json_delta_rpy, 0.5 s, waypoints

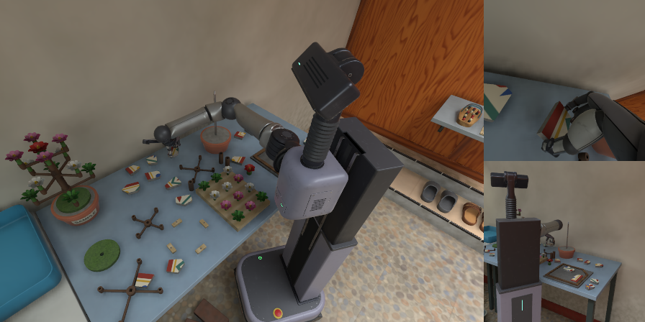R 456 -489 56, 0 0 -100, -36 -93 0, 37, tips 13 4 105, 12 72 105, 6 37 57, -8 34 51. Base. Camera 405 450 867, -21 -69 -69, -97 25 5

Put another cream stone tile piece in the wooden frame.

{"arm": {"position": {"x": 18.0, "y": 70.7, "z": 98.4}, "rotation": {"roll": 0.0, "pitch": -0.1, "yaw": 11.5}, "grip": 0.28, "thumb": {"thumb_x": 0.7, "thumb_y": 15.1, "thumb_z": -0.9}, "index": {"index_x": 1.1, "index_y": -14.6, "index_z": -0.9}, "middle": {"middle_x": 0.0, "middle_y": 0.0, "middle_z": -2.5}, "ring": {"ring_x": 0.0, "ring_y": 0.5, "ring_z": -2.3}}, "base": {"forward": -0.1, "left": 0.0, "turn_left": 0.0}}
